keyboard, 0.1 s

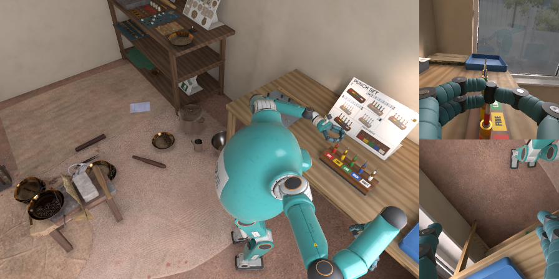R 573 1068 411, 0 100 0, -7 0 100, 126, tips 0 -75 146, 12 74 147, -12 74 147. L 695 1139 1004, 55 3 -83, -83 -3 -55, 9, tips 0 14 129, 12 -12 131, -12 -12 130. Base. Camera 1306, 0 75 66, 100 0 0

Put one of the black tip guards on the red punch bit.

L> f2 x9
